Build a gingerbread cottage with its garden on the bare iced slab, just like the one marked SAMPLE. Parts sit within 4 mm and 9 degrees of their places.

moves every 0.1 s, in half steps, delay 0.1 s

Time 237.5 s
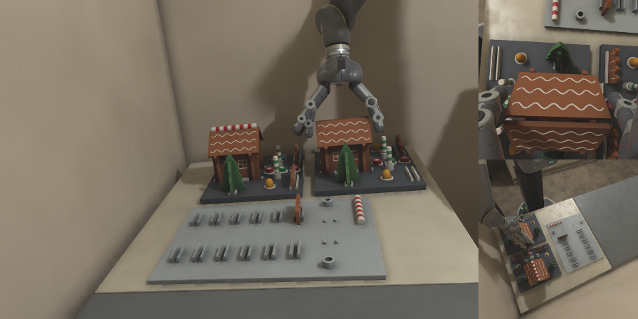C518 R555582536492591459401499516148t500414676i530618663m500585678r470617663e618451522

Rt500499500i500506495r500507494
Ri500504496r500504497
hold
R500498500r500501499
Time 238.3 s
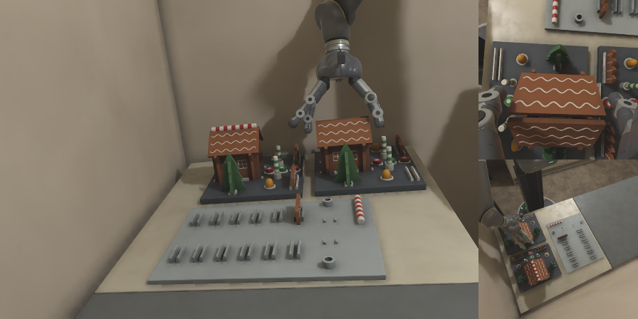C518 R555577536492591459401499516149t500413676i530619662m500585678r470624657e619449521

R499446485504490503500i500506494
R496468469508478507500
R495492456511472508500
R495506452511470510500
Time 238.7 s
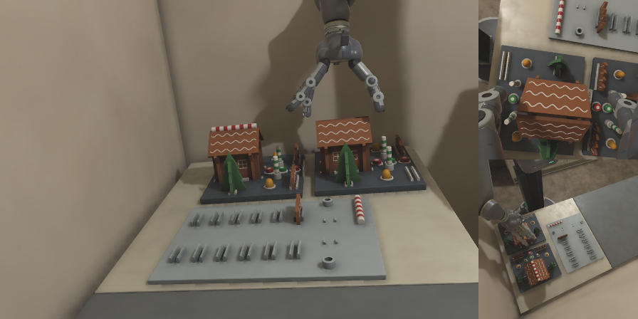C518 R554567531493593463400494505149t500413676i530618662m500585678r470624657e622442514

R495514452511468510500
R493514452511466508500
R492514451511468508500e498490487
R495516452511468508500
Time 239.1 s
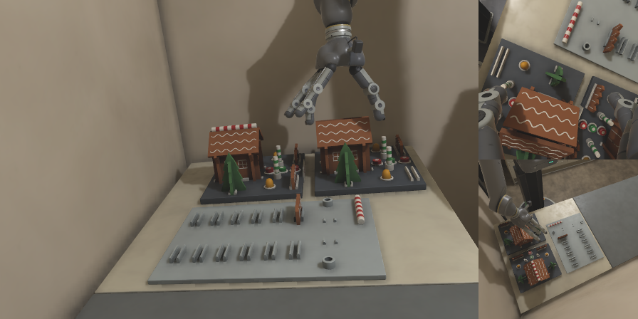C518 R553571519495595470404487476149t500413676i530619662m500585678r470624657e622437509

R496516453511468508500
R495516452511466508500
R494518450512466507500
R494518450512466506500
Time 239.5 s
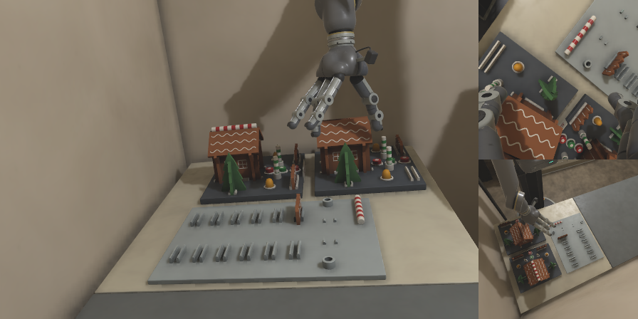C518 R552574510496597476413484454149t500413676i530619662m500585678r470624657e621436506

R494520450510468506500
R493522452510468506500
R493522452511466504500
R495524452511466504500
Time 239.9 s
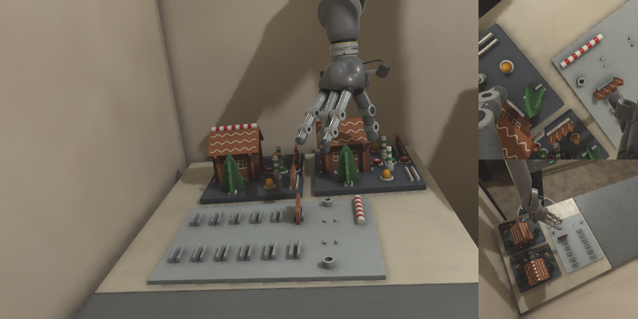C518 R551580498497599484431486429149t500413676i530619662m500585678r470624657e616435501

R495526452511466504500
R495528452510466502500
R495530452510466502500
R494530450510466502500
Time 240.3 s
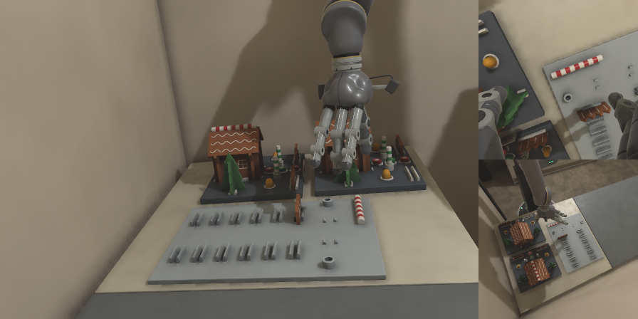C518 R550586487498600490452491413149t500413676i530619662m500585678r470624657e609437496

R495528452512466501500
R493530452512466501500
R495536456509470500500
R497540466506476499500
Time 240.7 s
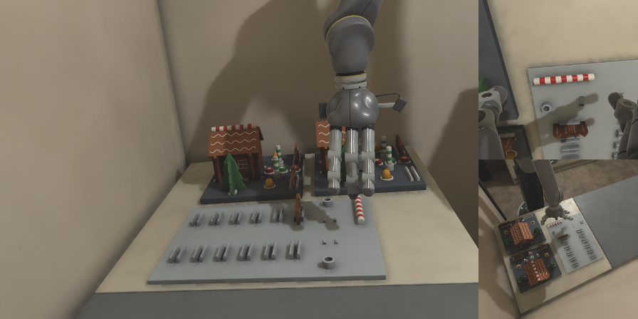C518 R549593477499600498476498403149t500413676i530619662m500585678r470624657e600440487

R499538483
R499530494500496500500
R500516500
hold
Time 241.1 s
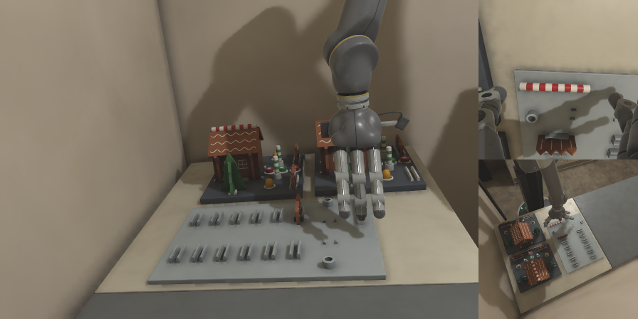C518 R549600474500600499482499402149t500413676i530619662m500585678r470624657e594444486

R500500500
hold
R500502500t500503500m500498500
R500512504t500505500m500496500
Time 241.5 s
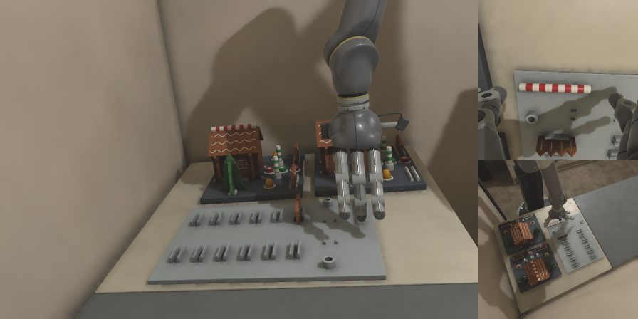C518 R549600474499600499482499402149t500413676i530619662m500585678r470624657e594444486

R502524508
R502528508t500503499m500496499
R500522504t500501500m500500499
R500512500t500501501i500505496m500496501r500499501
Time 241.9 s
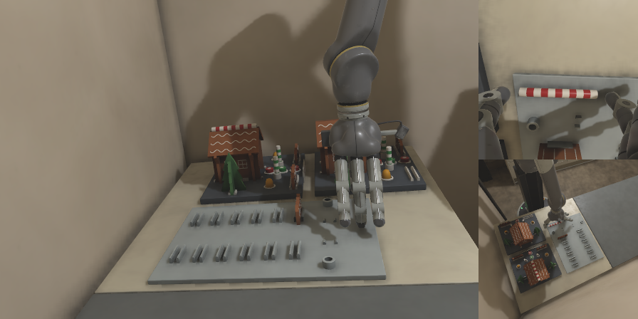C518 R549605476500600499482499402139t500418676i530619662m500580678r470624657e591446486

Rt500500499i500506495m500499500r500501500
Rt500502500m500495501r500500501
Rt500506501i500500499m500489502r500495505
Rt500501500i500501499m500499500r500499501
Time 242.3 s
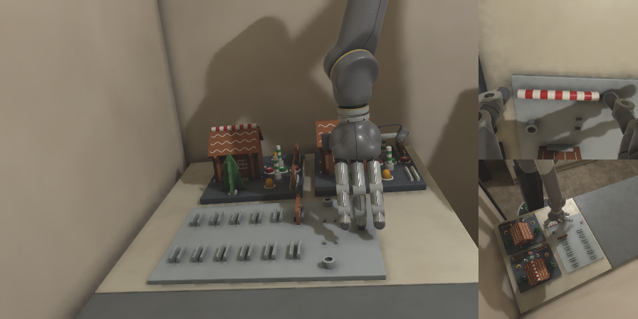C518 R549606476499600499482499402133t500419676i530623658m500575679r470624658e590448486

Rt500501500m500500499
Rt500508499i500503498m500495498r500503497
Rt500510499m500491499
Rt500511500m500489500
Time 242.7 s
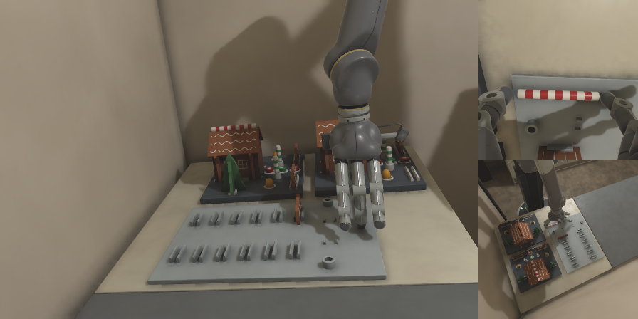C518 R549606476499600499482499402120t500426676i530625657m500569678r470622659e590447486

Rt500509500m500495500
Rt500497501m500496501
Rt500500501i500498501m500490501r500501499
R500498500t500503501i500494505m500485501r500496503
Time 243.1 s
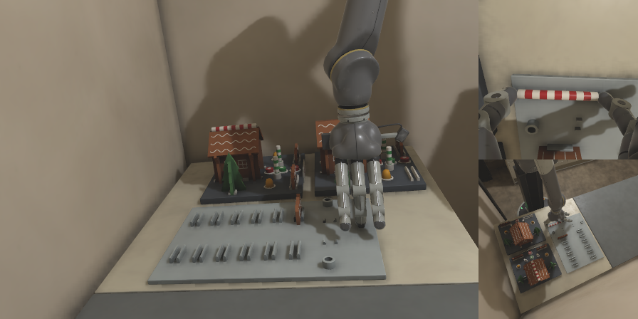C518 R549606476499600499482499402118t500427676i530623658m500568678r470621660e590447486

R500486500t500507501i500491507m500488501r500493506
R500470504500502500500t500511501i500492506m500487500r500492506
R502458519500512500500t500512501i500495504r500494504
R505454535500524500500t500511501i500498501
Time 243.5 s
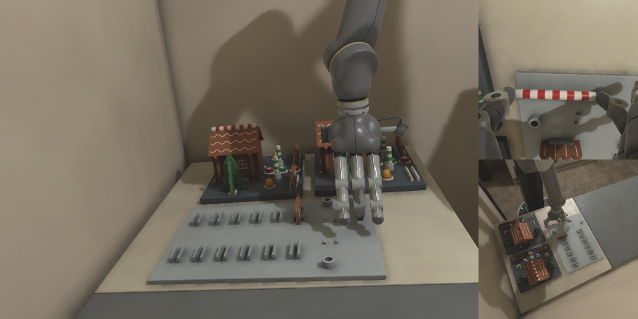C518 R549602477499600499480499402115t500427676i530610669m500565678r470612667e593445486

R506454546500532500500t500509501r500494504
R509456551499534498500i500499500m500485501r500493504
R507458552499534498500i500496503
R507460552500536500500t500509501i500494504
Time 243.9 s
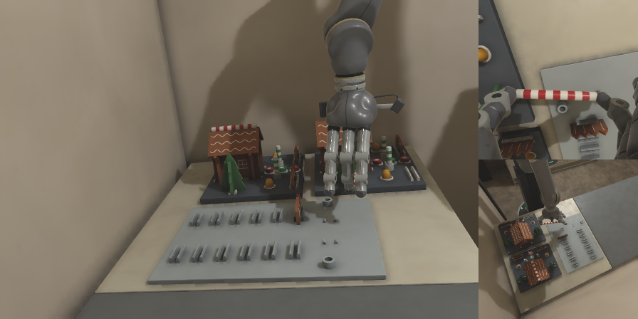C518 R550591487499600499457499410115t500427676i530608670m500566678r470605672e602439489

R507462552500536500500r500496502
R507462552500536500500i500500499r500496502
R507462552502534499500i500501499r500496502
R507464552502534499500i500500499r500496502
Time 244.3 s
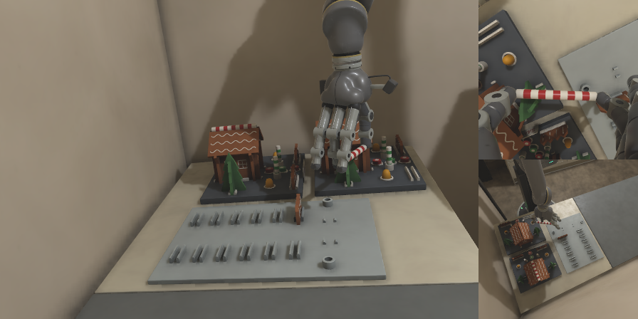C518 R551583499499600500434499425115t500427676i530603673m500566678r470600674e609434491

R507466552500536500500i500495502
R507466552500536500500
R507468552500534500500i500494503r500498501
R507470552500534500500i500494503m500486500
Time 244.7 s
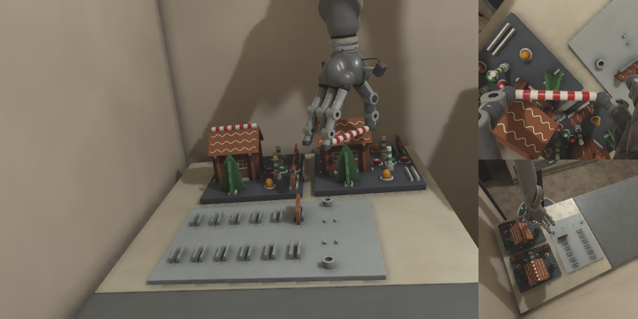C518 R553574512499600500414499449115t500427676i530599674m500565678r470597676e616431491

R507472552500536500500
R507474552500536500500
R507476552500534500500
R507480552500534500500
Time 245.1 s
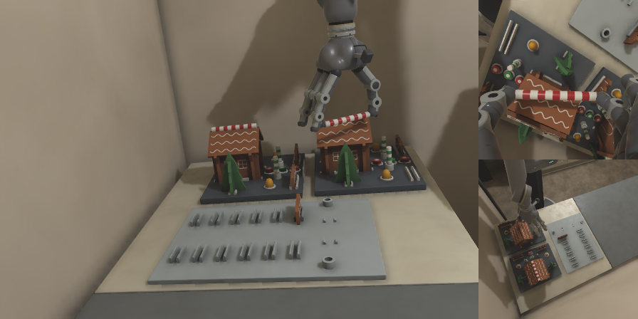C518 R554568523499600500403499474115t500427676i530595676m500565678r470596676e618430492

R507482552502536499500
R507482552502536499500
R506482550500534500500
R508486549500534500500
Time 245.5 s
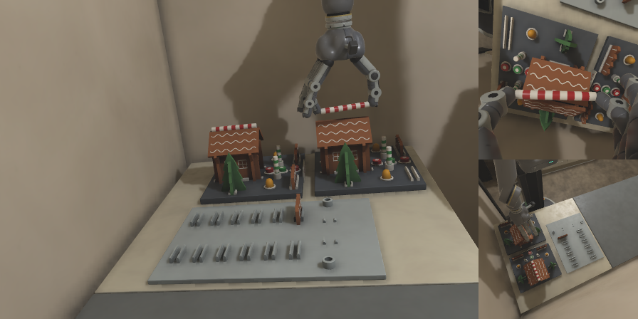C518 R556565534499600501400499498115t500427676i530595676m500565678r470596676e619430493

R506506541500526500500
R502528528500518500500
R500536513
R500530504
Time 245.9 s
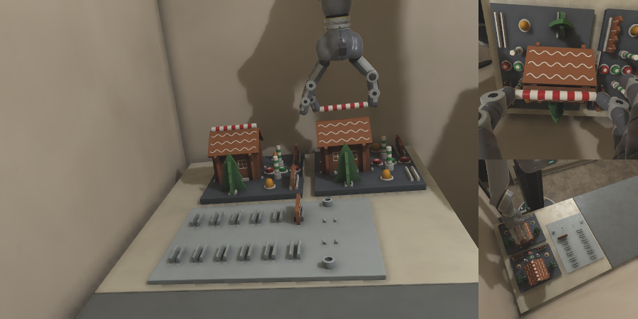C518 R556567542499600500401499516115t500427676i530595676m500565678r470596676e617432496

R502516499
hold
hold
R500500500
R498502501501500502500
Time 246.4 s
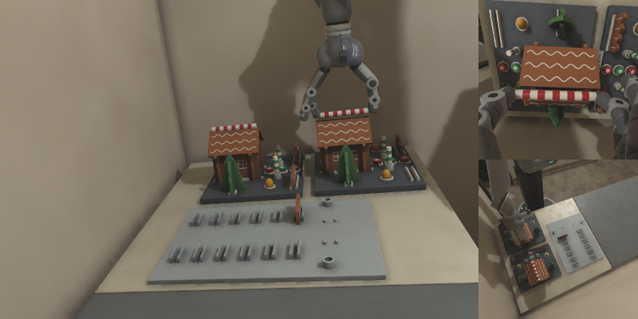C518 R557571542499600501401499516115t500427676i530595676m500565678r470596676e615434498

R496504502
R495506503
R494508501
R496510500
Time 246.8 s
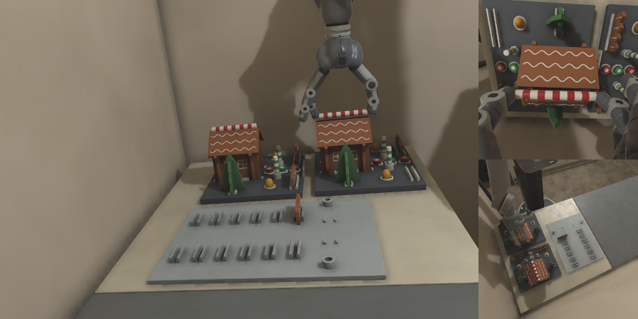C518 R556571542498600501401498516115t500427676i530595676m500565678r470596676e615435498

R500508500
R500506500
R500502500
hold
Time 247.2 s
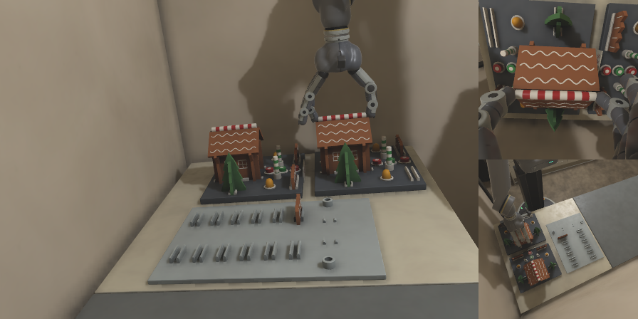C518 R555573542498600501401498516115t500427676i530595676m500565678r470596676e614436499

hold
Rt500508501m500489501r500499500
Rt500505502i500499500m500495502r500498500
Rt500495503i500498501m500508503r500497501
Rt500486501i500497501m500515502r500496501
Rt500485500i500497502m500519500r500496502
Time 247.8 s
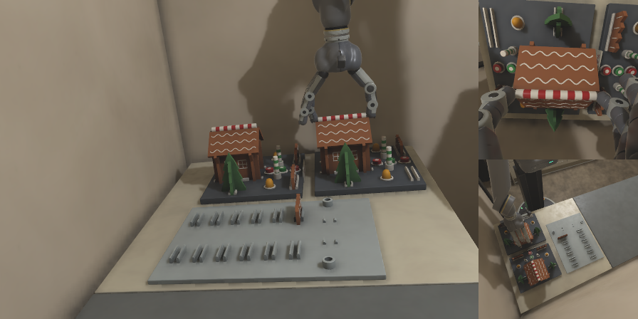C518 R555573542498600501401498516127t500422678i530593677m500572680r470593677e614436499

Rt500488499i500497501
Rm500509499
Rt500495498i500499500m500507498
Rt500497499
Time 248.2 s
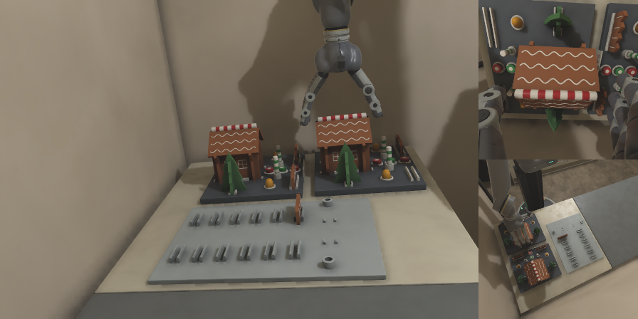C518 R555573542498600501401498516152t500410677i530590678m500588679r470590678e614436499

R500494500t500504499i500494500m500496499r500494500
R500478500t500511500i500488500m500489500r500488500
R499456498i500489500m500488500
R497432493498500501500t500510499i500489499m500489499r500490499
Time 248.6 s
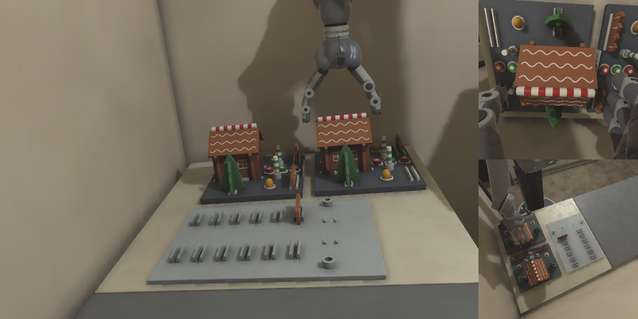C518 R555570542498600501401498516142t500416677i530581679m500582679r470581679e615435498

R488434479t500508499i500489499m500489499r500490499
R470472450497502504500i500489500m500489500r500489500
R452512421495502504500t500506500i500488500m500487500r500488500
R445530411495500504500t500507500i500487500m500487500r500488500
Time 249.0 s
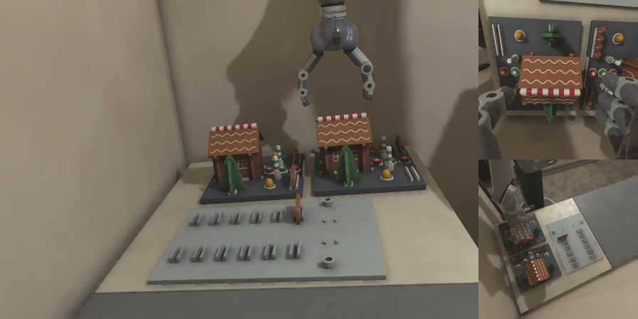C518 R551561534496600500402496517120t500425676i530568678m500568678r470569678e618430492

R446530415495500504500t500508500i500488500m500488500r500488500e477510493
R457526427495500504500t500509500i500488500m500488500r500488500
R465524439496500506500t500509500i500488500m500487500r500488500
R465524444496500506500t500510500i500488500m500488500r500488500
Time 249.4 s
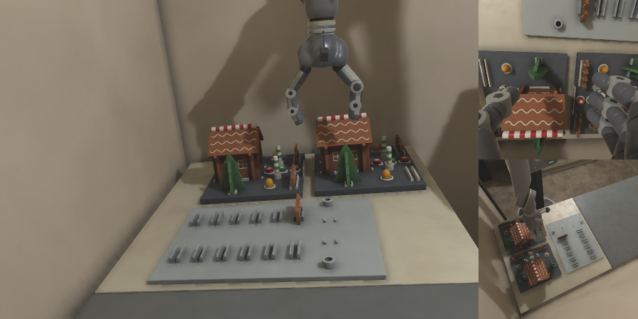C518 R540567516493600497402494517098t500433676i530554678m500553678r470555678e613432490

R465524444495500504500t500511500i500488500m500488500r500488500
R465526444495500504500t500511500i500488500m500488500r500488500
R465526446t500511500i500488500m500488500r500488500
R467530445497502504500t500510500i500488500m500488500r500488500
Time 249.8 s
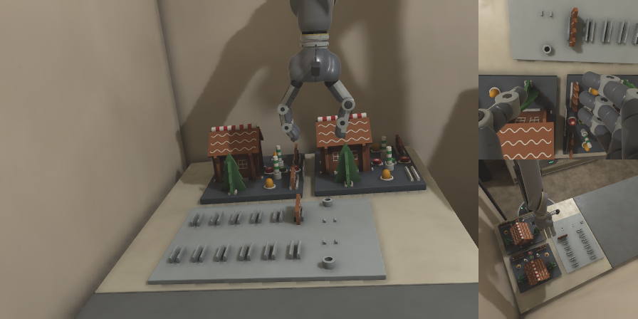C518 R532573504490599494402491518072t500444676i530540678m500539678r470541678e608434488

R467532445495502504500t500511500i500488500m500488500r500488500
R466532447495500504500t500512500i500488500m500488500r500488500
R467532449498500505500t500512500i500488500m500488500r500488500
R468534447498500505500t500512500i500489500m500490500r500488500
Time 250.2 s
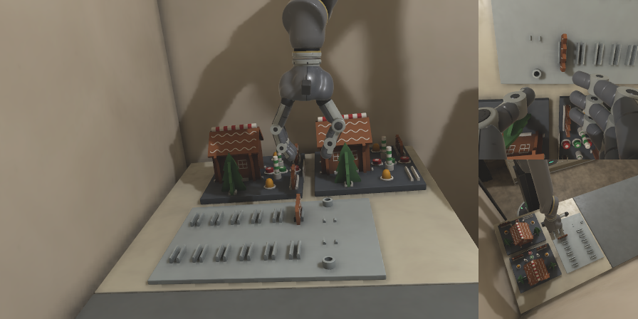C518 R524581490487599491402489519043t500458676i530524678m500524678r470526678e599440485

R472534449497500504500t500513500i500495500m500495500r500495500
R476536458497500504500t500513500i500496500m500496500r500495500
R478536468t500513500m500498500
R484532476t500513500
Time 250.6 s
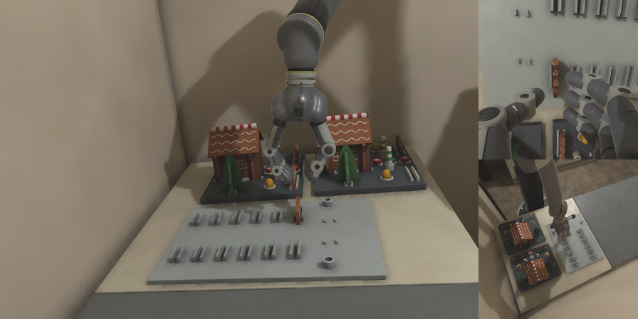C518 R519588481485598490403488519025t500470676i530518678m500518678r470519678e593444484

R491528485499500503500t500503498i500498499m500498499r500497499
R497522493t500502500i500499500m500500501r500499500
R499518498t500502499m500499500
R500510500t500506499i500498500m500499500r500498500
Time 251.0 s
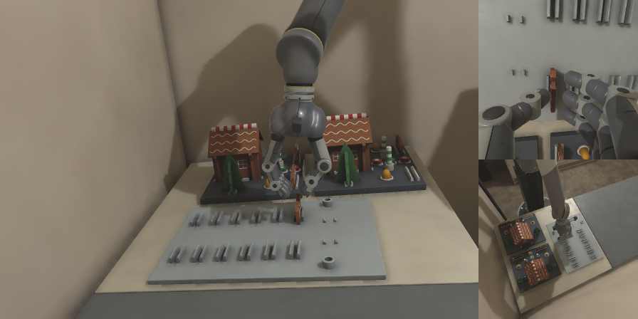C518 R517594478484598489403487519017t500476676i530517678m500517678r470516678e589448483

Rt500508498i500497499m500497499r500497499
Rt500503500i500501500m500501500r500501500
Rt500500501
R502502499
R504510500499500498500m500501500r500501500
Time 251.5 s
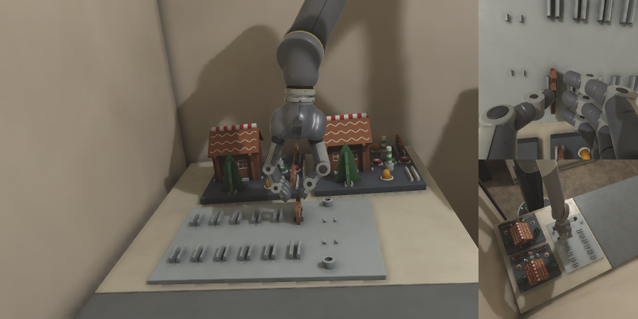C518 R517595478484598489403486519012t500481675i530517678m500517678r470516678e588449483

R507520501
R505528502
R503528501
R500520500498500501500
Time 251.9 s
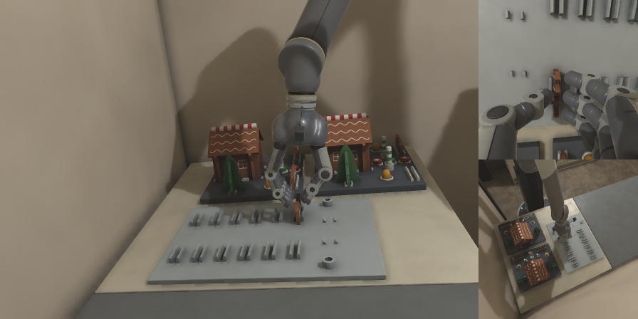C518 R518599478485598489403487519013t500481676i530517678m500517678r470517678e587451484

R500512500
R500506500500500500500
hold
hold
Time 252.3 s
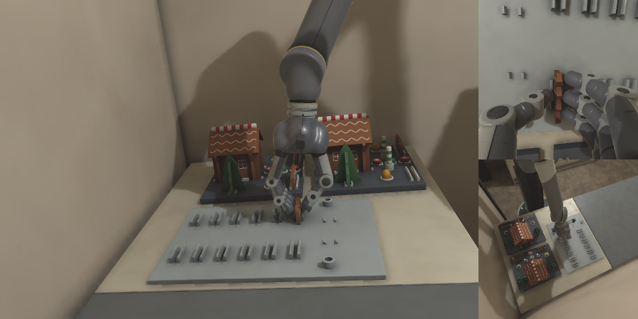C518 R518602478485598488403487519013t500481676i530517678m500517678r470517678e585453485

hold
Rt500505500i500495500m500495500r500495500
hold
Rt500505500m500495500
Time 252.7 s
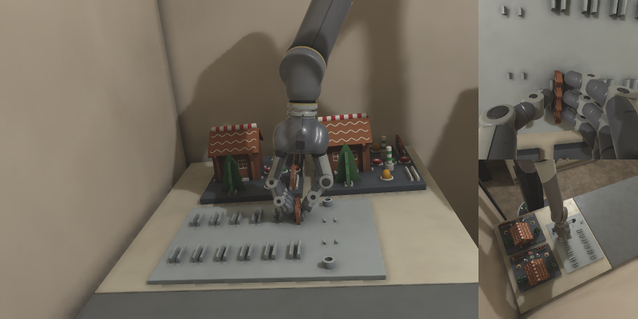C518 R518602478485598488403487519010t500482676i530515678m500515678r470515678e585453485

Rt500505500i500495500m500495500r500495500
Rt500500499i500495500m500495500r500495500
Rt500502500i500499500m500499500r500499500
Rt500506498i500499499m500498499r500499499
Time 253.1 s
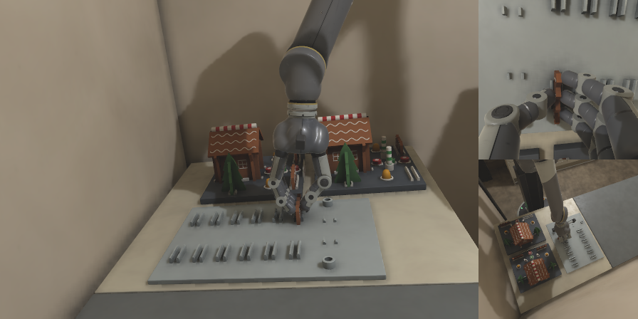C518 R518602478485598488403487519004t500484676i530512679m500512679r470512679e585453485

Rt500511495i500498498m500497498r500497498
R500496500t500512495i500496498m500495498r500496498
R500482500t500512495i500494497m500494497r500494497
R504470503t500511496i500494498r500494498
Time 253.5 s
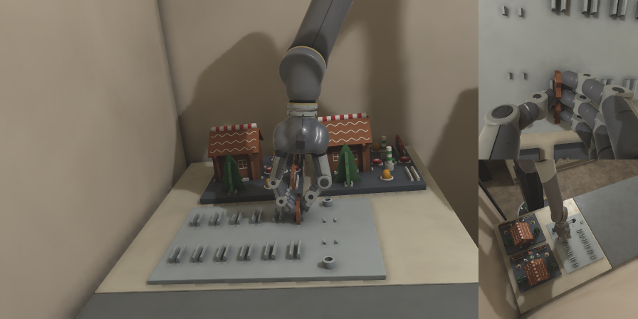C518 R518601478485598488403487519002t500486676i530512678m500512678r470512678e586452485

R513462505
R528460513
R554460525
R574460534
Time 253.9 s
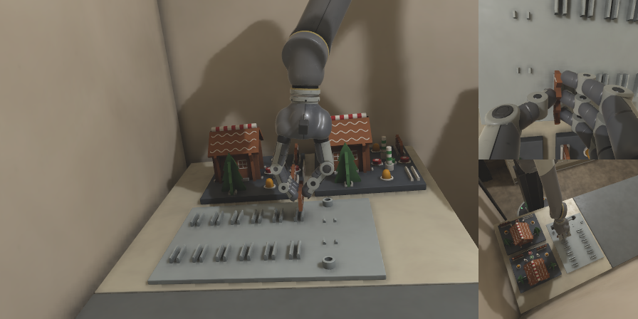C518 R523593480485598489403487519002t500486676i530512678m500512678r470512678e594444486

R585462539
R587466539
R588470540
R588474540
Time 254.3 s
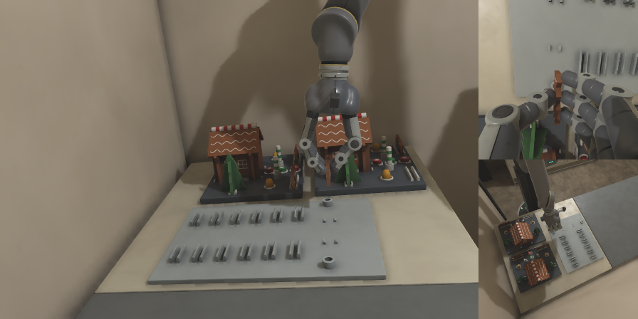C518 R541585489484598489403487519002t500486676i530512678m500512678r470512678e609434490

R589478542
R590484541499498498500
R590492541
R590502541
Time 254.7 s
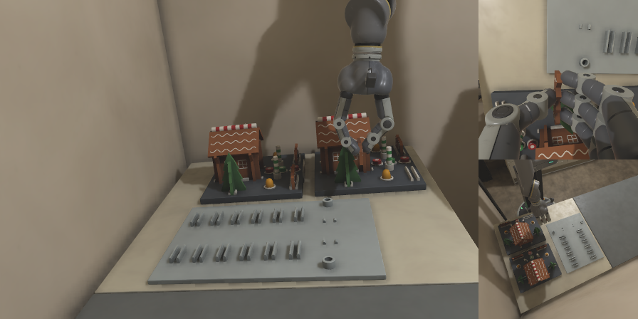C518 R561580499484598488403487518002t500486676i530512678m500512678r470512678e624428494

R590512541
R590520541
R588526540
R576534535
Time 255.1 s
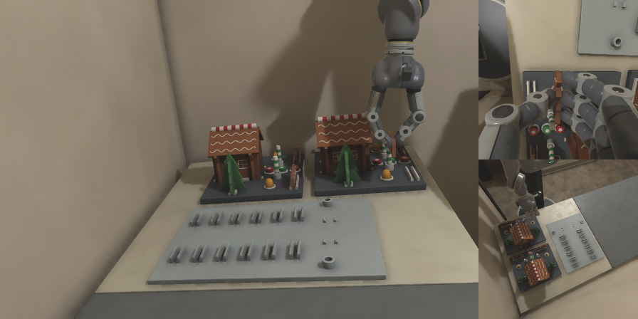C518 R581583508485598488403487518002t500486676i530512678m500512678r470512678e635428500

R548550522
R519558508
R503546501
R500528500
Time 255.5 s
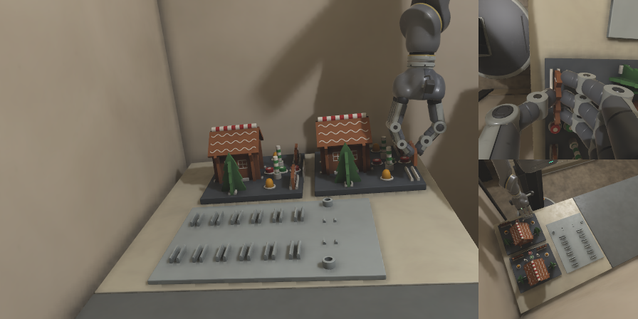C518 R590593512485598487403487518002t500486676i530512678m500512678r470512678e634433509

hold
R502502499
hold
hold
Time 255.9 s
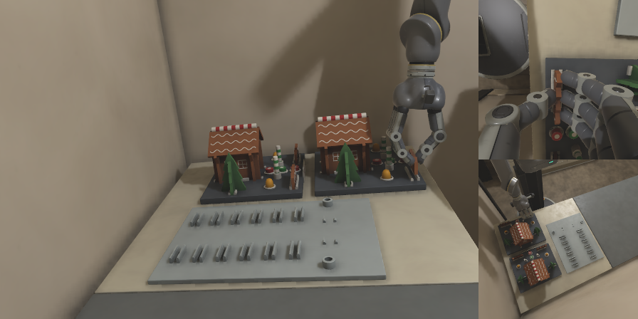C518 R590597512485598488402487518002t500486676i530512678m500512678r470512678e632435511

hold
R498500501
hold
R498502501
R498504501500502500500
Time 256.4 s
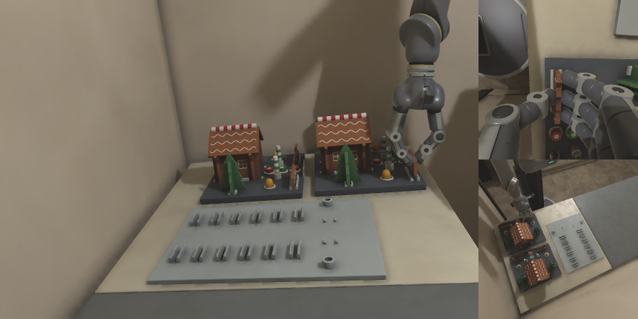C518 R590597512485598488402487518002t500486676i530512678m500512678r470512678e631436511

R498508501
R498510501
R500510500
R500510500
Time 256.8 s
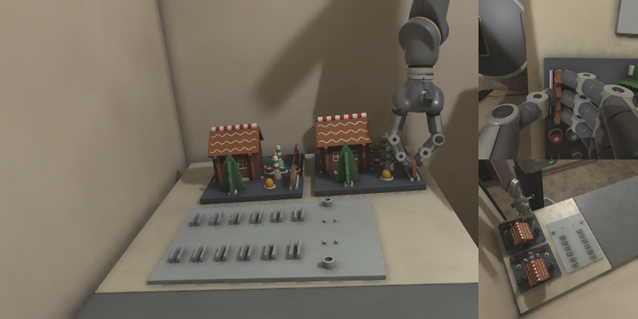C518 R590599513485598488403487519002t500486676i530512678m500512678r470512678e630437512

R500510500
R500508500
R500504500
hold
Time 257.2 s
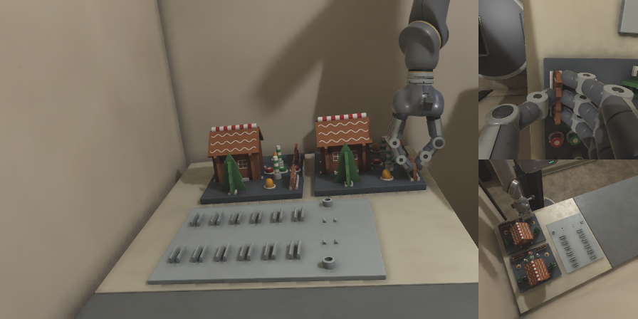C518 R590600512485598488403487519002t500486676i530512678m500512678r470512678e629438514

hold
Rt500507497i500496499m500496499r500496498
Rt500502500i500499500m500499500r500499500
Rt500499500i500501500m500501500r500501500
Rt500497500i500502500m500502500r500502500
Rt500496500i500504500m500504500r500504500
hold
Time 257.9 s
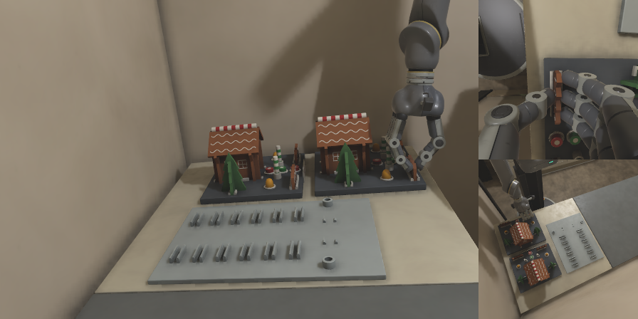C518 R590600512485598488403487519007t500484676i530514678m500514678r470514678e629438514

Rt500498500
hold
hold
hold
